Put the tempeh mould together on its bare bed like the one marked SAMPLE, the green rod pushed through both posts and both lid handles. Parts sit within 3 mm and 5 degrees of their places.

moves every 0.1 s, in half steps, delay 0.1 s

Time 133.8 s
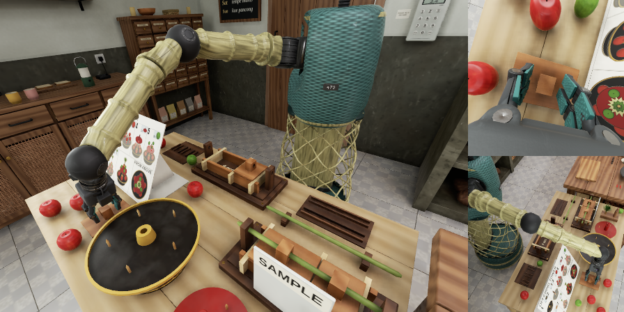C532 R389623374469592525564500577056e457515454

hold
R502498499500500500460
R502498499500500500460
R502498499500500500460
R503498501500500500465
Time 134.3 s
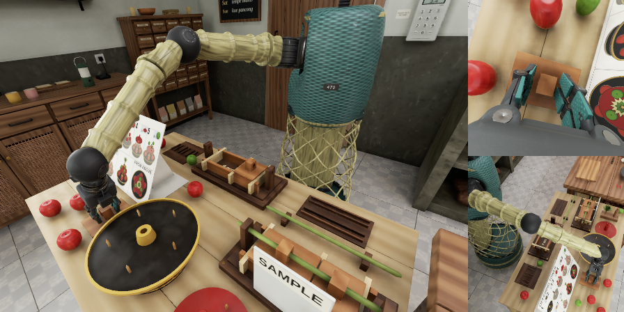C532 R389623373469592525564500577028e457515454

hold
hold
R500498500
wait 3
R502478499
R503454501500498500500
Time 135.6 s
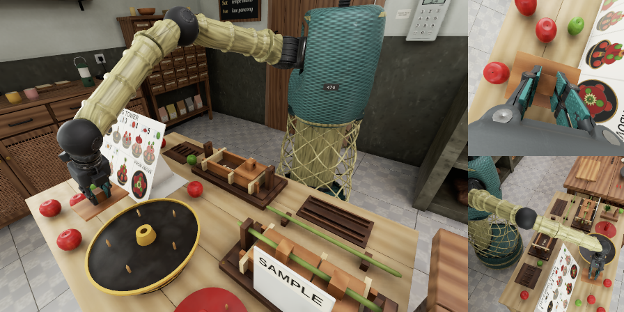C532 R390599374466592520553501584028e456494465

R525382513502468499500
R534386518502464499500
R543388521500462500500
R554396528500462500500
R564404533502460499500
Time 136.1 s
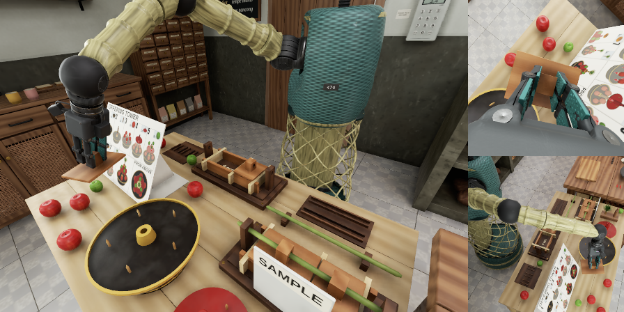C532 R399568379461592508523501597028e455474486

R574416538502458499500
R582426544502458499500
R590436548501458497500
R594444549501458497500
R599458551502458499500
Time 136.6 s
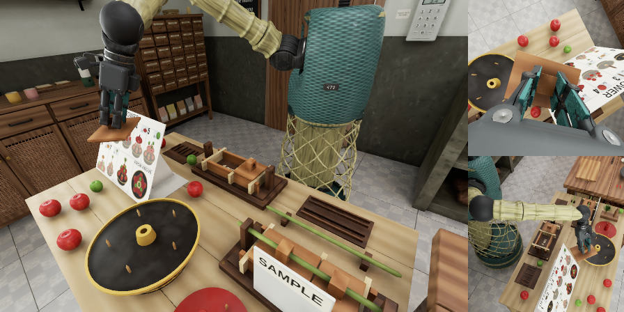C532 R420548390461592493484501599028e454463513

R604472554502458499500
R605488556501460497500
R607504555501460497500
R603524554502462499500
R602540552502464499500
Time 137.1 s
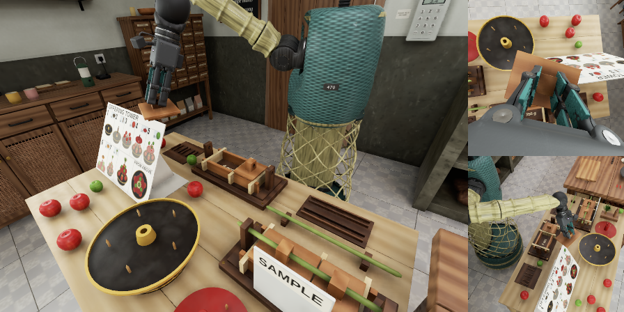C532 R448544405466591479448500585028e451465535

R597550550501468497500
R592558549501472497500
R587568547501474497500e458580527
R582576542502478499500e437626515
R568584539501488497500e449610500
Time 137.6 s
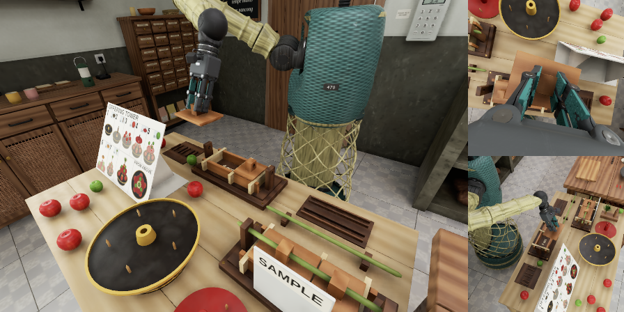C532 R473559418473592471426500568028e442482544

R559588533499496498500e475558487
R555592526e489526472
R549602520
R532604513
R516600509
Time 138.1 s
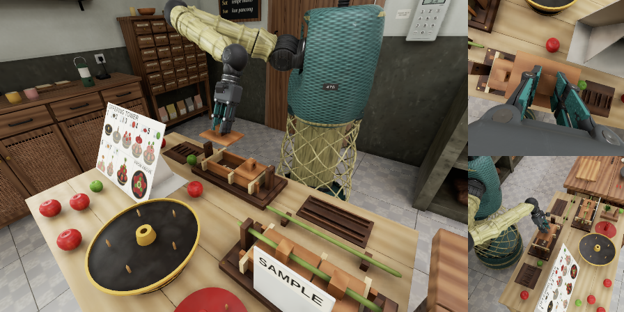C532 R487585425474592470424500565028e438491535

R504580507e497508461
R503552501e501498470
R504524501
R503506501
hold
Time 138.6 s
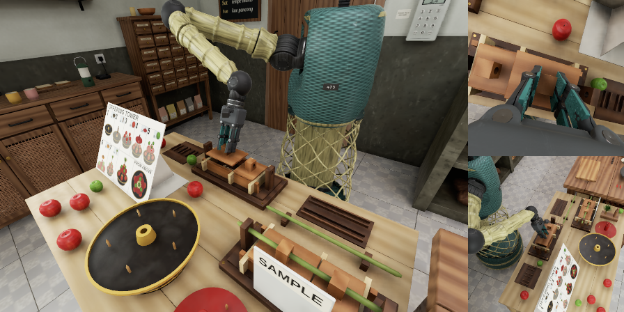C532 R489601427474592470424500565028e437492529

hold
hold
hold
R503500501
R501506502
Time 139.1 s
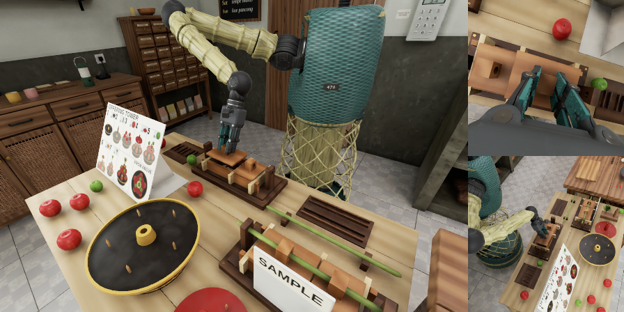C532 R488601427474592470424500565028e437493529

R500510500
R500510500
R501510502
R501510502
R500510500502500499500
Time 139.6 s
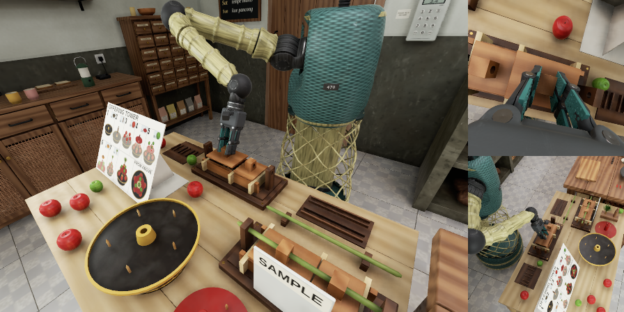C532 R488604427474592470424500565028e437494528

R502510499
R502510499
R503508501
R501508502
R500508500
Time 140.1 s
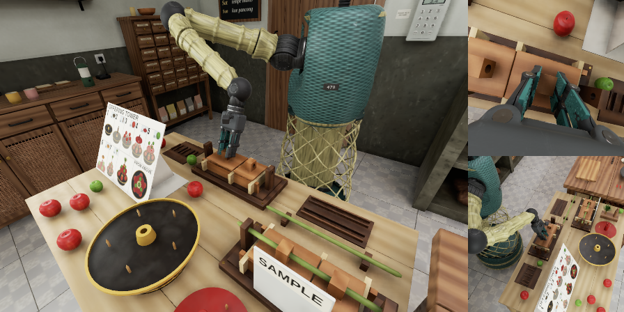C532 R488606427475592471424500565028e437494526

hold
R502500499
hold
hold
R502502499500500500516
hold
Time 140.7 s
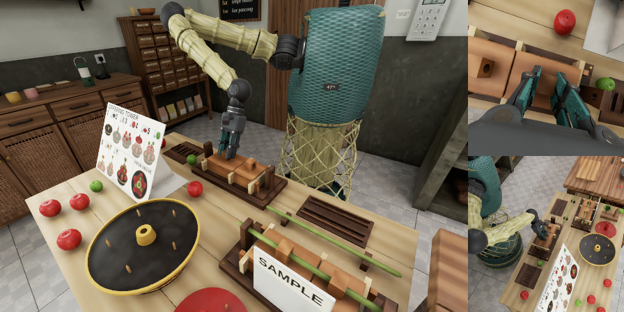C532 R488607427475592471424500565028e437494526

hold
R500498500
hold
hold
hold
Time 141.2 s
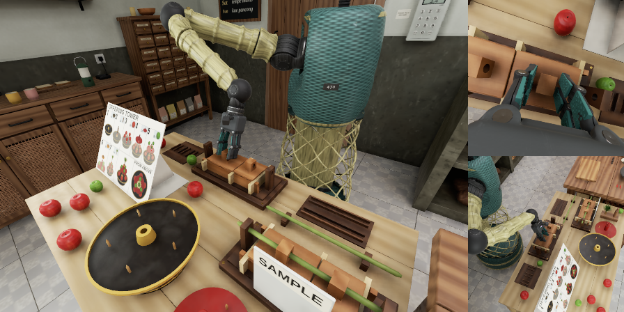C532 R488607427475592471424500565044e437494526

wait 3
R501502502
hold
R500500500
hold
hold
R503478501
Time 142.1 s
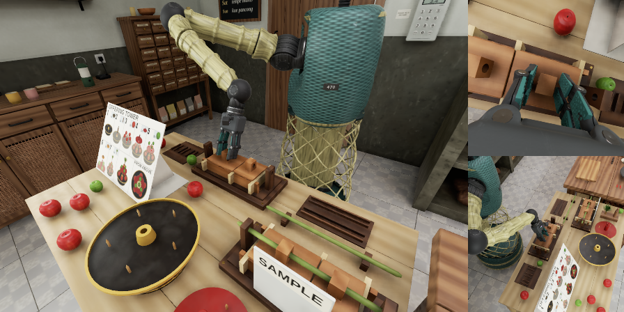C532 R488607427475592471424500565044e437495526

R503454501
R502424499
R508410491501498502500
R534428463503492501500
R561462431506484500486
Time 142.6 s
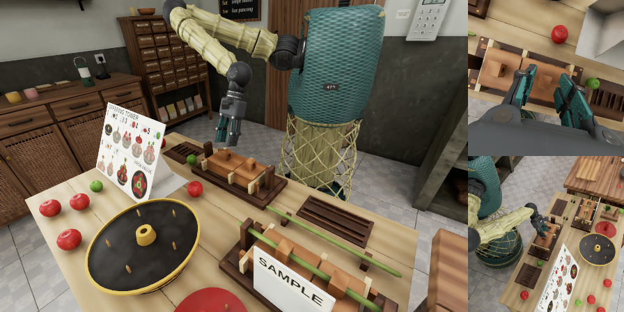C532 R491590424475592470422500563044e440486529

R576492411509476501500
R581504409511472503500
R582510411511468503500e554462358
R581514409511464503500
R581518409511460503500
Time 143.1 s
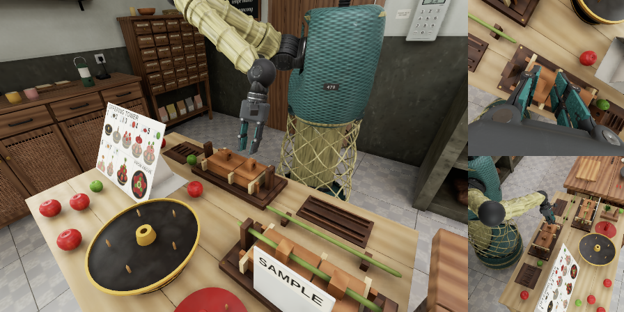C532 R512591401480595474409492540030e454471491

R581518409512458504500
R581516409513458506500
R580516410511456507500
R581516408511454509500
R581516408509454509500
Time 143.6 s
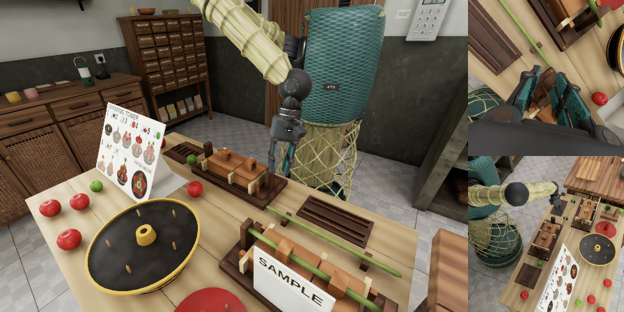C532 R533595376483596479402483500030e473470459

R581516409508454510500
R581516409508454512500e573530408
R580516410506456513500
R579518408504458513500
R580518410504460513500
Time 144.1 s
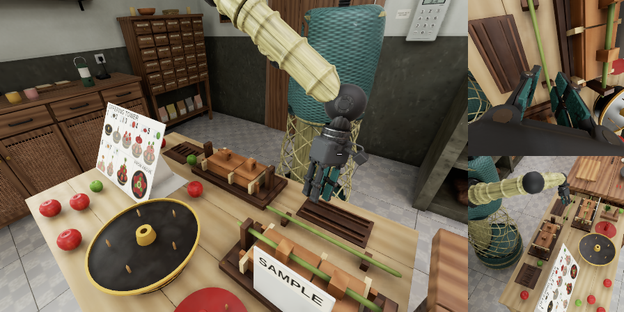C532 R554600352481596480412474459030e494477435

R580518410502462512500
R579518408500464513500
R578522411499466511500
R575528416499470509500
R567534423499476509500
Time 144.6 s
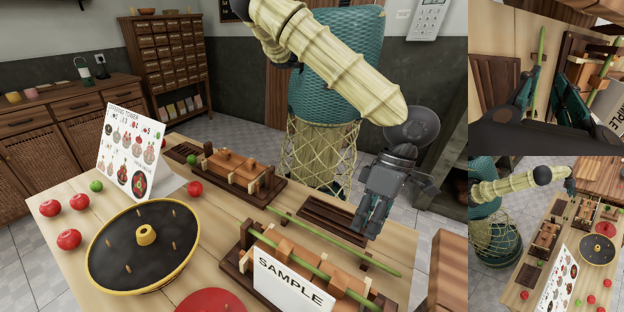C532 R576606328478594476433467433030e516489417

R545538445497484505500
R526538470497490503500
R507524489
R501508497
hold
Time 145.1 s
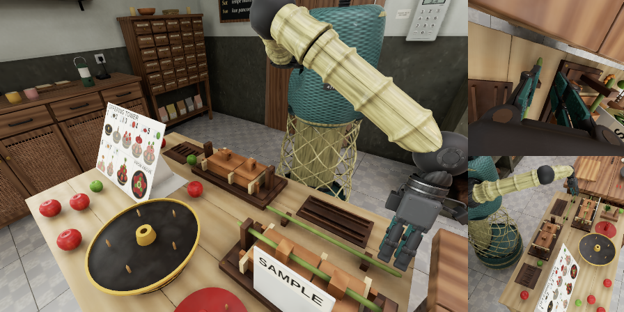C532 R583613320477594473440465428030e525497412

hold
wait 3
R498500501
hold
hold
hold
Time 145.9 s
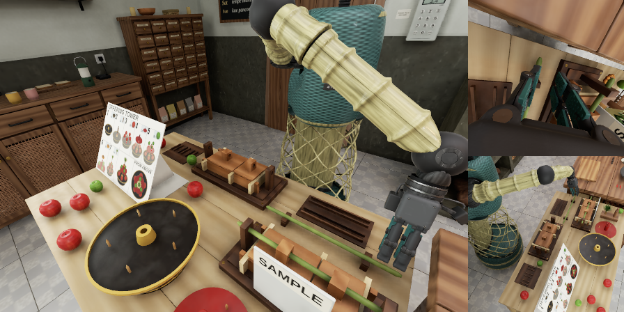C532 R582613320477593473440465429030e524497412

R504516501
R506532500
R506548500
R504548499499502498500
R503542501
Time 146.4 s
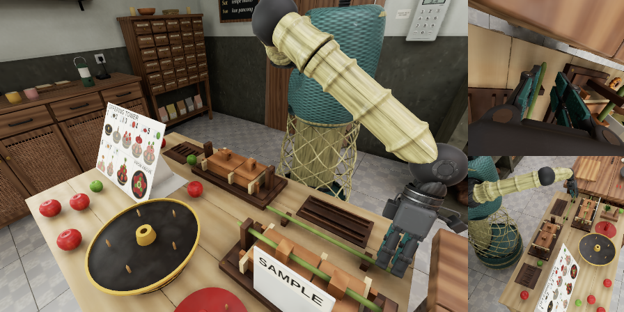C532 R583622320477594473439465429030e526502410

R500528500
R500514500
hold
hold
R501500502500498500470
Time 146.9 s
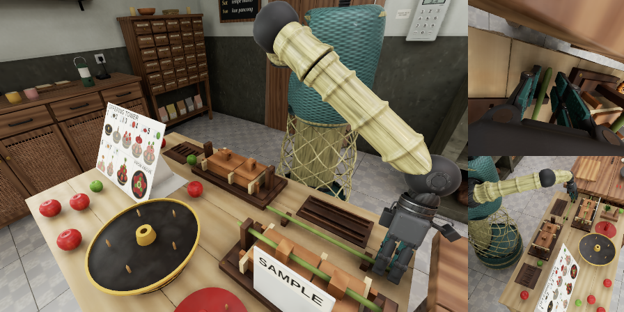C532 R583626320478594473439465429030e526505409

hold
R500500500500500500500
hold
hold
hold
R500484500
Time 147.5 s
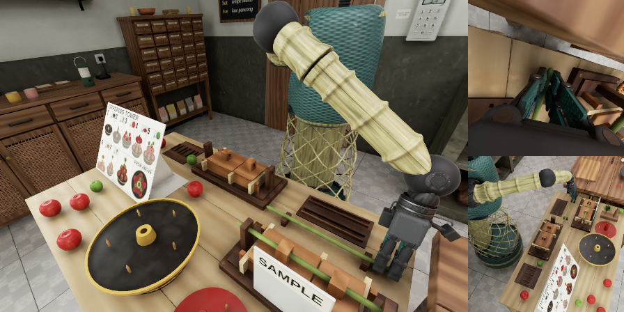C532 R583626320478594473439465429011e526505409

R501468502
R506448511
R512434523
R522428547
R530436566
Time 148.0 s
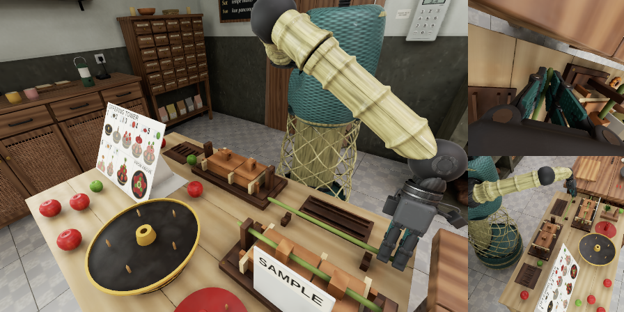C532 R585614324478594472439465429011e524494413

R532456571
R529478562
R518502540
R509518520
R504516507
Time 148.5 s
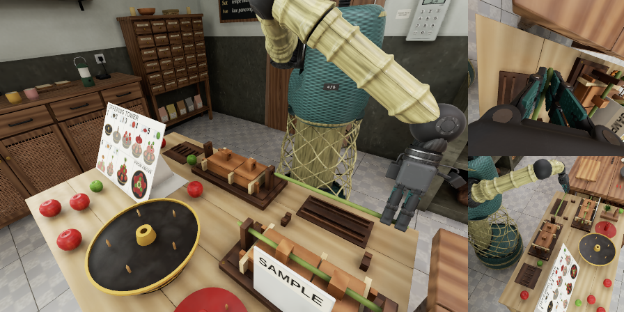C532 R592607339478594473439465429011e525486416

R503506501
hold
hold
R498500501
R497500503
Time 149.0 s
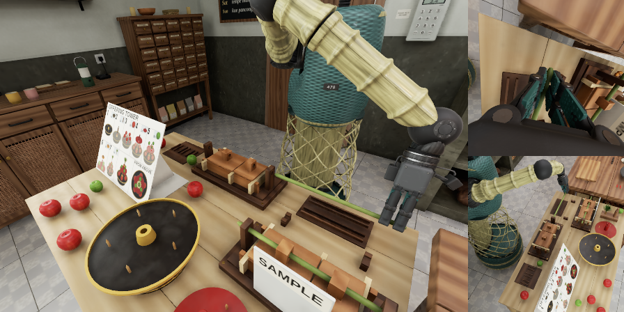C532 R592608339478594473439465429011e525487416

R494500506
R492500509501500502500
R491500509
R492498507
R492498507
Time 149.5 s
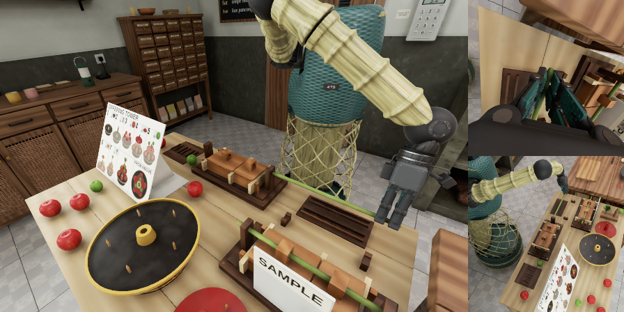C532 R590608341477594473439465429011e523486416

R490500508
R490500508
R492500507
R496500506
hold
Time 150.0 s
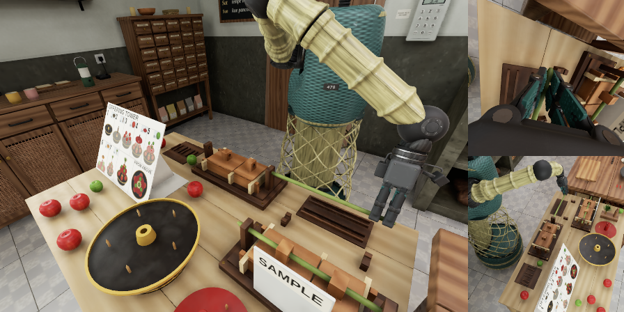C532 R588608343477594473439465429011e521485417

hold
R489500510
R476500523
R461498534
R449498542
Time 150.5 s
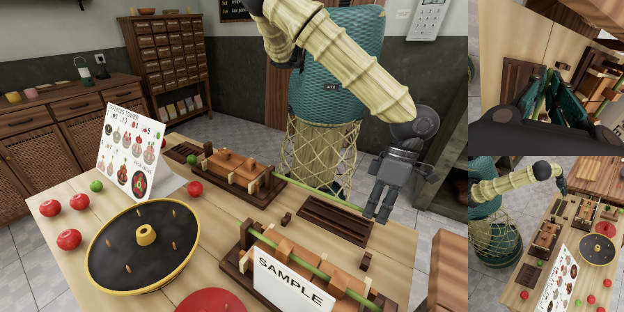C532 R583608347477593473440465429011e517483420

R444500548502500499500
R443500551
R441500551
R441498551
R442500549
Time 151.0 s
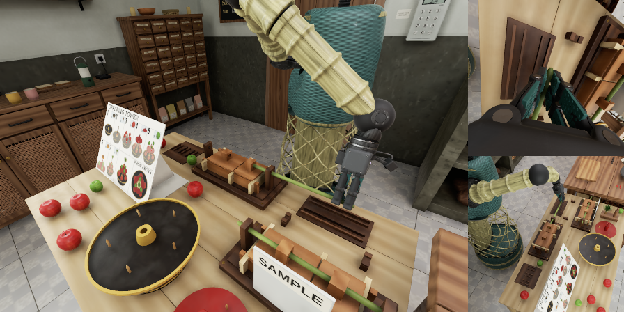C532 R567608361478594473440465428011e503478429

R441500549
R442500549
R443500551
R443500551
R441500551
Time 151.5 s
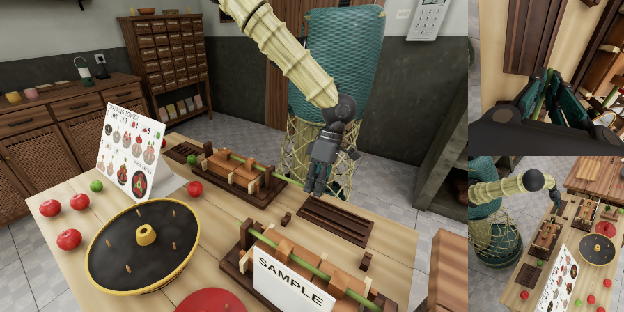C532 R551608374478594473440465428011e489474441

R441500551
R442500549
R448500545
R455500541
R468500530
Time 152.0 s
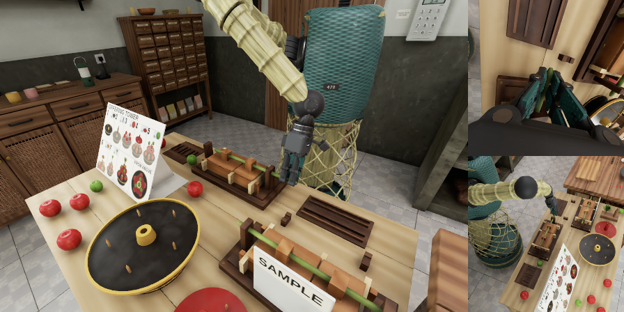C532 R537608387478594473440465428011e477472453

R478500522
R489500512
hold
hold
hold
R503500501500500500517
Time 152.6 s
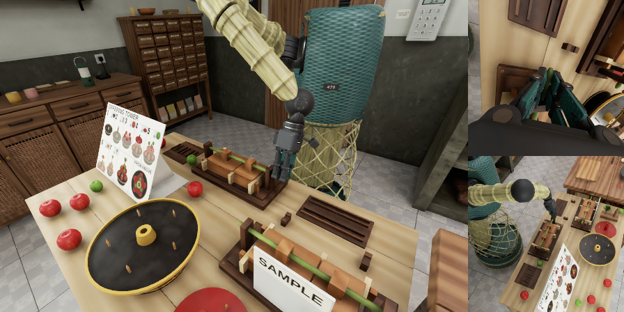C532 R533608390477594473440465428011e475471457

hold
hold
hold
hold
hold
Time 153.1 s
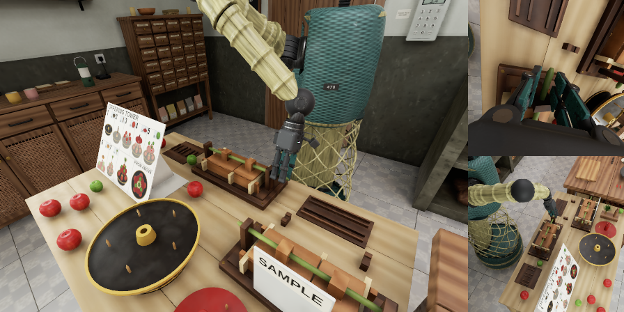C532 R533608390478594473440465428028e475472457

hold
hold
R501498497
hold
R502500499
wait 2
R511500490
R525500479
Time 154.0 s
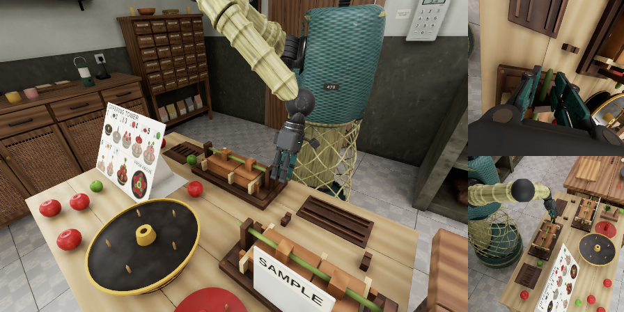C532 R534608389478594473440465428028e476472455

R539500466500502500500
R547500459
R542500463
R532500475
R515500487
